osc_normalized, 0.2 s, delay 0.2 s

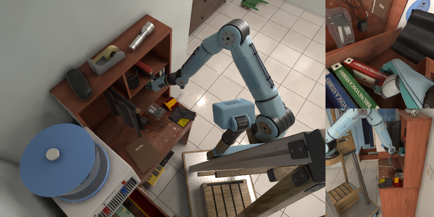R 629 495 279, 75 55 -35, -66 67 -34, 24, tips 15 28 124, 21 66 126, 4 67 125, -12 66 122, -28 68 109. Camera -136 462 1357, 46 -2 -89, -8 -100 -2

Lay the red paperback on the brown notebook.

[-0.004, 0.000, 0.000, 0.000, 0.000, 0.000, 0.57, 0.000, -0.024, 0.001, 0.000, 0.000, 0.000, 0.000, -0.007, 0.000, 0.000, -0.004, -0.002, -0.001, -0.020, 0.000]
